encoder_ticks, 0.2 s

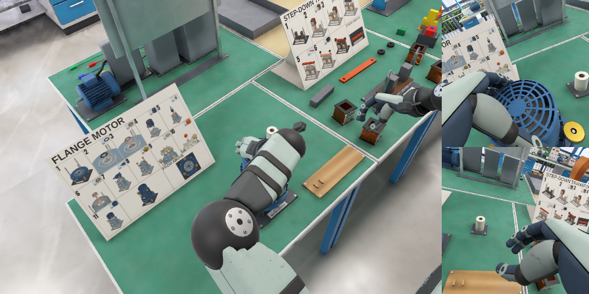R joints 171 95 35 135 75 14 -11, 429 -324 251, 23 44 -87, 88 -47 0, 25, tips 13 20 104, 20 58 106, 6 58 105, -8 34 55. L joints 114 3 69 89 55 17 20, 565 -83 216, 10 -44 -90, -97 -25 2, 81, tips 14 15 101, 18 -93 101, 4 -94 104, -10 -91 102. Torso joints 748. Base. Camera 179 297 902, 53 -35 -77, -64 -76 -10
3992,3132,2447,3588,2901,2202,1924,25,13,20,104,20,58,106,6,58,105,-8,34,55,3342,2084,2829,3056,2678,2238,2276,81,14,15,101,18,-93,101,4,-94,104,-10,-91,102,748,0,0,2048

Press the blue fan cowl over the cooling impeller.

3989,3128,2442,3583,2893,2203,1921,25,13,20,104,20,58,106,6,58,105,-8,34,55,3321,2084,2834,3046,2679,2246,2263,81,9,-6,104,17,-77,105,4,-76,106,-9,-79,104,748,0,0,2048
